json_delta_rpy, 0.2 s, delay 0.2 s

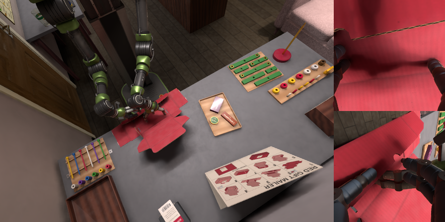R 507 -149 857, 13 80 -59, 6 59 81, 37, tips 0 -27 145, 12 27 146, -12 27 146. L 571 -57 798, 12 -3 -99, 23 97 -1, 116, tips 0 66 146, 12 -69 146, -12 -66 147. Base. Camera 1036 -99 1813, -41 11 -91, 49 86 -11

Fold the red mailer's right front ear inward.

{"right": {"position": {"x": -33.1, "y": -2.7, "z": 0.5}, "rotation": {"roll": 2.7, "pitch": -0.6, "yaw": 0.4}, "grip": 0.33}}
